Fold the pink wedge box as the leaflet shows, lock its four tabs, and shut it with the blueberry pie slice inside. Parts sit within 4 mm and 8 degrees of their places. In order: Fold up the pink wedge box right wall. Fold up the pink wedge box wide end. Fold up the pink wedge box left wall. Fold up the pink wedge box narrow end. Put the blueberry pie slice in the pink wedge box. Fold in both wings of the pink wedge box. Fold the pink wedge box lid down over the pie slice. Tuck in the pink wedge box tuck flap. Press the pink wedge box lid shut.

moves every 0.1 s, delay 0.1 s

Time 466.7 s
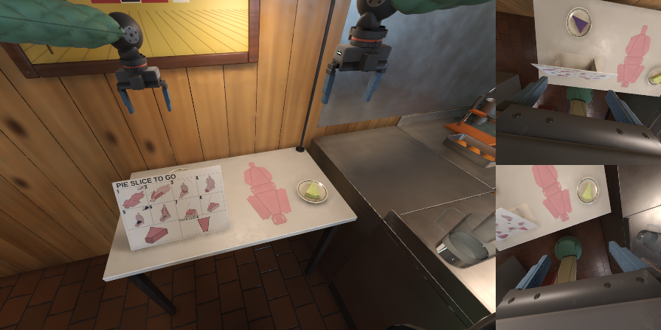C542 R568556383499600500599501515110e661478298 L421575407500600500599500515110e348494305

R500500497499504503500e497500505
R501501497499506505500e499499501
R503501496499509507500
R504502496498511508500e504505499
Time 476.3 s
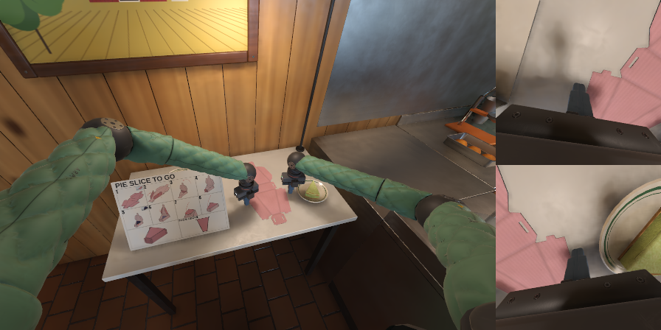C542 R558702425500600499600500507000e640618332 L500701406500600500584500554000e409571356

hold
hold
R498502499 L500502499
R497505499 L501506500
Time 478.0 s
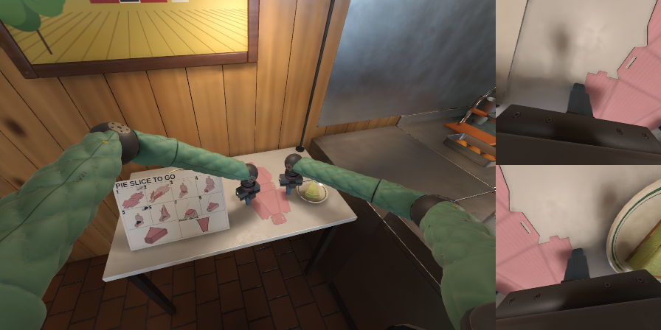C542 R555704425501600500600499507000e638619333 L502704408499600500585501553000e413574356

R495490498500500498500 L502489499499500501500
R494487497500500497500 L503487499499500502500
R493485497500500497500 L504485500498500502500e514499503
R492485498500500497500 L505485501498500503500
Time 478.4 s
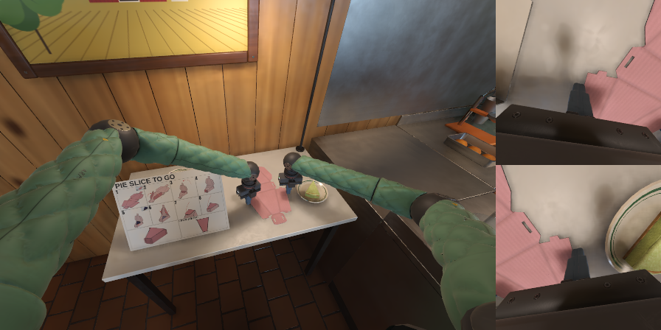C542 R555701425505600500600495506000e638618334 L502701407496600498585505553000e415571357

R493487498500500498500 L505486501499500502500
R501491499500499503500 L498487497502500497500
R509495499500499508500 L492486493504501493520
R509499501500500508500 L495484493504502493500
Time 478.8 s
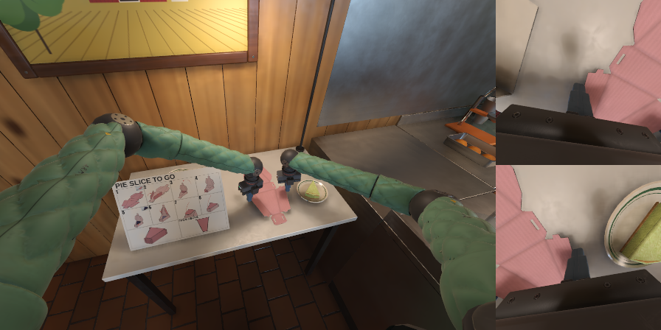C542 R555697425503600500600497507000e639616333 L501695407497600498585503553000e411567356

R504502502500500505500 L507484495503505495540
R500503504500500503500 L524488496502510495540e512504502
R501503504499500502500 L535493497502514495540e520509503
R500502502 L537497496503515495540e521514503
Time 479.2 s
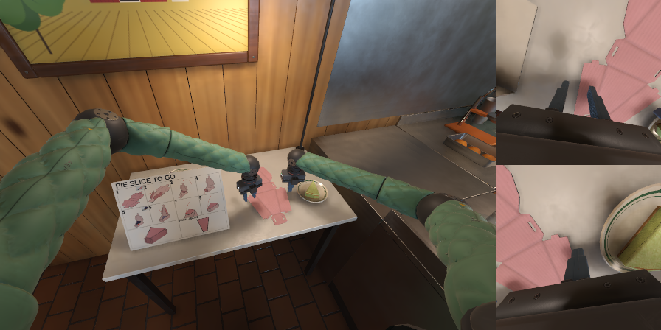C542 R557699426498600500600502507000e641617333 L508691406504600501589496544055e412565357

R500500500500500501500 L531501496503513495540e518517502
L516500497501507497526e513513501
L505498498
L499498498500500499500
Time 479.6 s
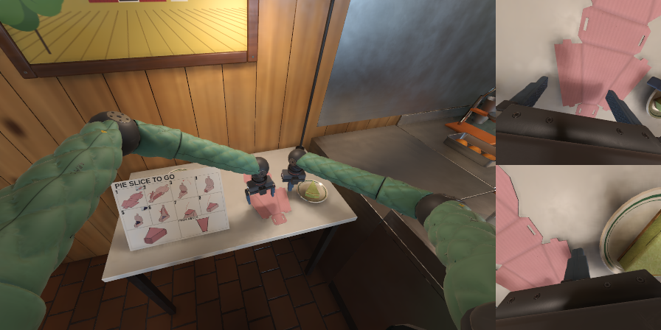C542 R557699427496600500600504507000e640618332 L518691405509600503595490531110e415568357

L499499498
R499500499 L500501499
R499507500 L502515499500500501500
R498513500500499500500 L503529499500499502500
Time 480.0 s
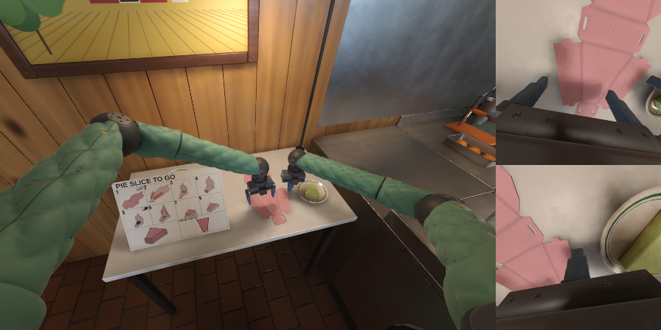C542 R557700427496600500600504507000e640618333 L518692405510599503595490531110e417570358

R496512499 L504530499
R494506499 L504517502e516520499
R494499499 L504502502502500495500e504511499
R495495498 L503491501504500490500
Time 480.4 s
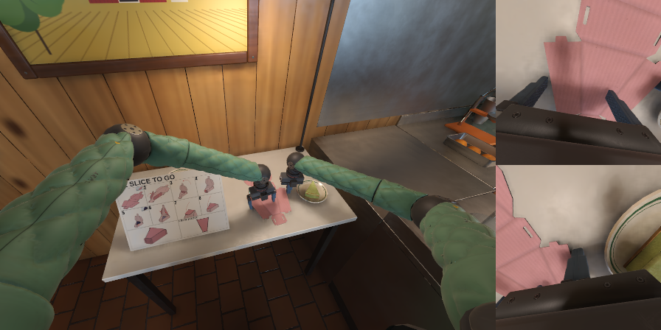C542 R555704427496600499600504508000e637620333 L520702406509600503594491532110e420576357

R495493498 L501483501505500486500
R495491498 L502478501506500483500
R495491498500500501500 L504477503506500481500
R496492498500500502500 L507479504506500481500e473516490
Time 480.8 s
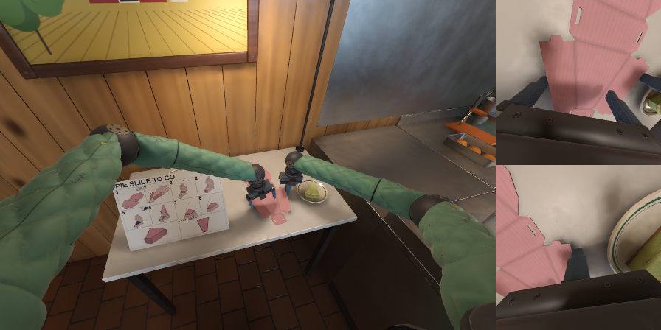C542 R554701427496600500600504507000e638619333 L522695407532594511589466530110e406576354

R496493498500500504500 L513487505505500484500e488520493
R496494498500500507500 L518496508505500487500e500525495
R495492498499500510500 L516504509503500492500e508525497
R493490499499500512500 L511506509
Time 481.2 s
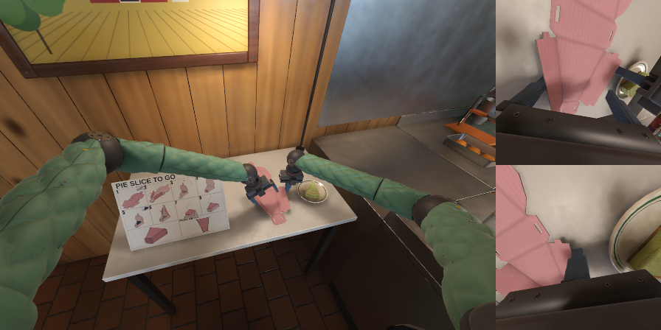C542 R553700427489599499599511507000e640619331 L527692410547587516582450528110e403582352

R490488498499500514500e500503498 L506505504
R486489497499499516500 L503502501
R484491497499499518500 L501500499
R484494497499500519500
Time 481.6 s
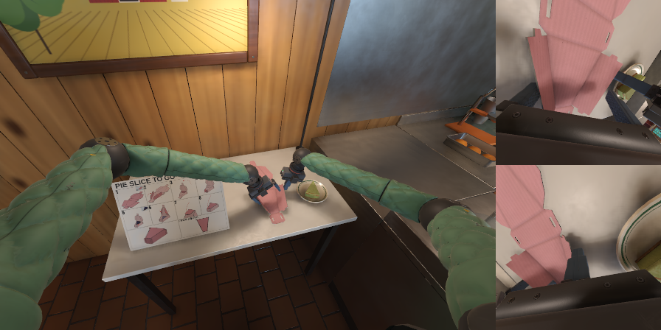C542 R549696426469595498595531507000e642621328 L529694412548586516582449528110e404584352

R485496497498500520500 L500499499
R486498497498500520500 L501500499499500502500
R488499498499500520500 L502503499497500509500
R490500498499500520500 L503506500495501515500
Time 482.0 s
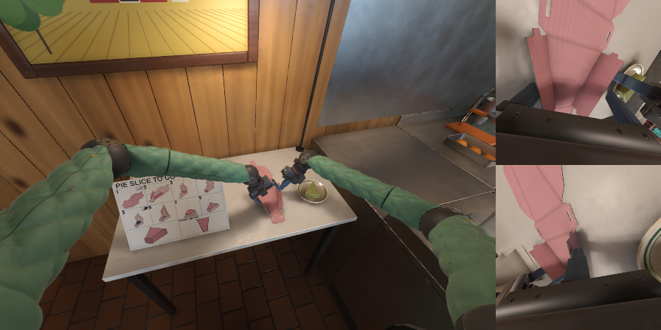C542 R543695426444583495583556506000e643627323 L530695412547587515582451528110e408583353

R493500499499500520500 L504508501495501518500e547496511
R495500499499500518500 L503510500494500519500e550497509
R497500498499500514500 L502509499494500519500e553500508
R499498499499500510500 L501509499494500519500
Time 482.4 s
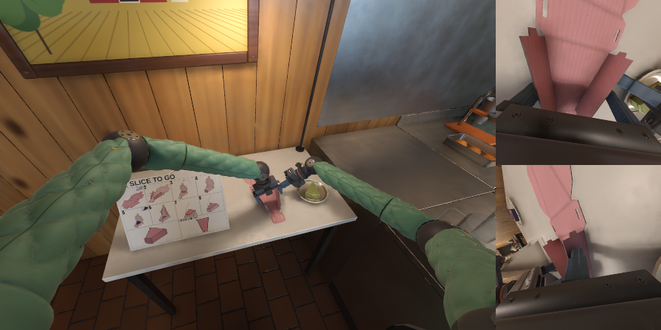C542 R541696426424565494565576505000e640634318 L531699413524597507592475531110e424579357

R506493506 L501510497495500518500
R512490514 L501510494496500515497
R512491524497496501500 L498507494497500509500
R507494531494493501500 L494504496499500503485
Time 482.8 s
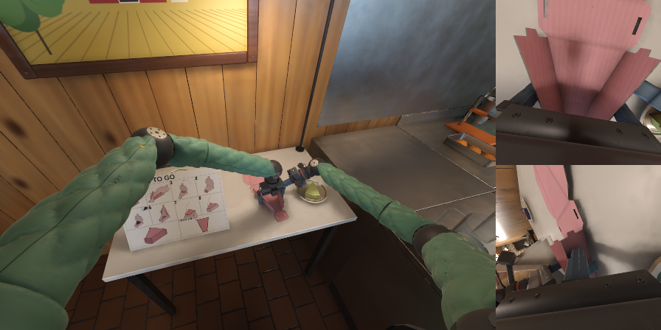C542 R544694430420560493560580504000e636634321 L531704412501600500595499532110e438580358

R502495532494491501500 L492501498
R501495529494492500500 L494500498500500500500
R501496516496495500500
hold
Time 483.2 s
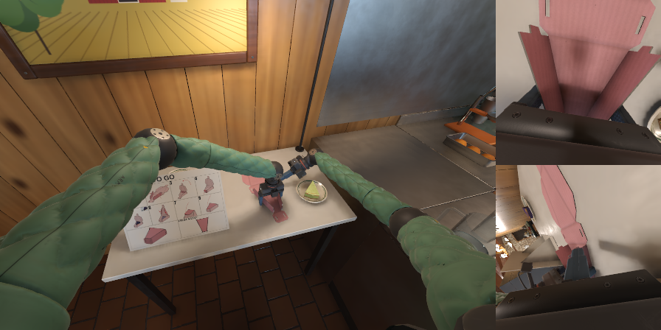C542 R546692443421557478558582504000e623631335 L530704411500600500595500532095e437579358

hold
L499500498500500500490
L499500498500500500490
R499499500 L499500498500500500490
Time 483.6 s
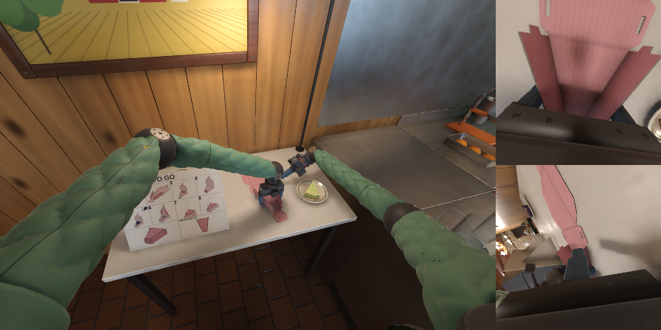C542 R546692443421557478558582504000e623631335 L530704411500600500595500532095e436580358

L499500498500500500490
L499500498500500500490
L499500499500500500490
hold
